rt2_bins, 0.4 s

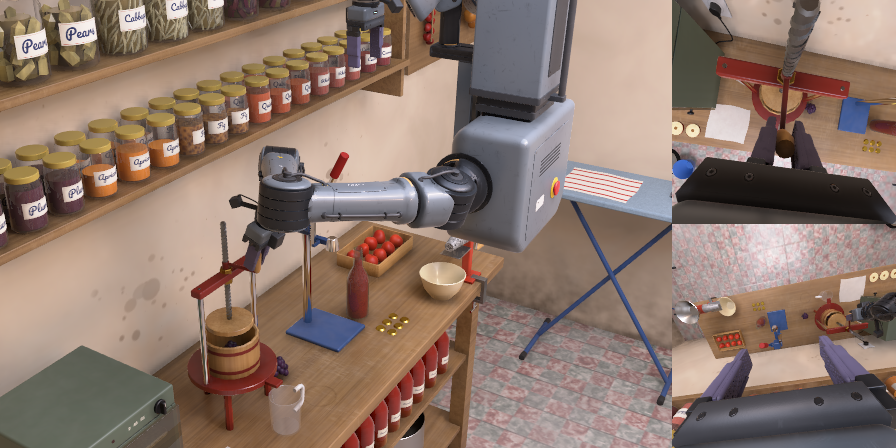R 390 -41 1765, 0 0 -100, 0 100 0, 94. L 499 282 1334, 36 -1 -93, -1 -100 0, 24. Base. Camera -547 1627 2267, 47 -77 -44, -85 -52 0

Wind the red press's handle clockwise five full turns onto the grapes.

0 128 128 128 128 128 128 0 132 152 128 127 127 128 198 128 128 128
